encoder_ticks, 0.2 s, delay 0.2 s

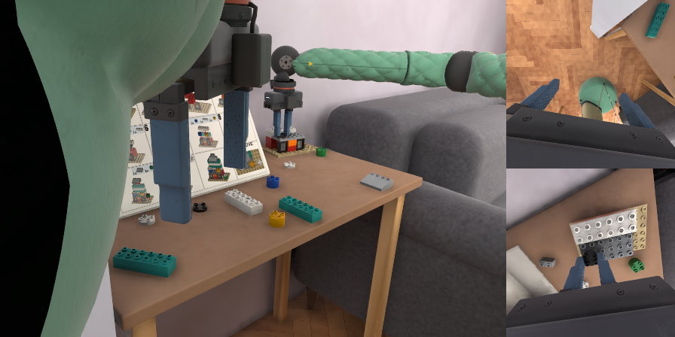R joints 88 45 -86 85 -92 91 -124, 892 -314 813, -1 0 -100, -30 -95 0, 25. L joints 82 93 -54 141 112 -106 76, 406 434 995, 0 0 -100, 41 -91 0, 110. Torso joints 479. Base. Camera 177 645 1113, 62 -71 -34, -75 -66 3
3045,2565,1064,3010,1005,3089,642,25,2978,3103,1434,3652,3327,837,2909,110,479,0,0,2048

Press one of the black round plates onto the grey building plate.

3038,2562,1061,3005,1004,3086,639,0,2978,3100,1434,3650,3326,836,2911,110,478,0,0,2048
